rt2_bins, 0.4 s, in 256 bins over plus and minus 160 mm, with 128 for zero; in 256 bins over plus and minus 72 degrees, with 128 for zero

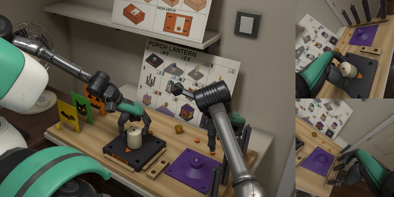R 492 -292 1044, -1 0 -100, 100 -6 -1, 40, tips 15 19 124, 24 74 125, 6 74 125, -10 40 66, -22 39 60. L 502 9 934, -1 1 -100, -79 61 1, 58, tips 15 -11 124, 23 -83 126, 6 -83 126, -10 -40 66, -22 -39 60. Base. Camera -119 -508 1556, 69 51 -52, 59 -81 0

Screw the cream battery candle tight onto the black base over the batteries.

0 128 128 128 128 128 128 150 128 128 128 128 128 128 128 128 128 128 128 128 128 128 128 128 128 128 128 127 198 102 128 128 128 128 128 128 128 128 128 128 128 128 128 128 128 128 128 128
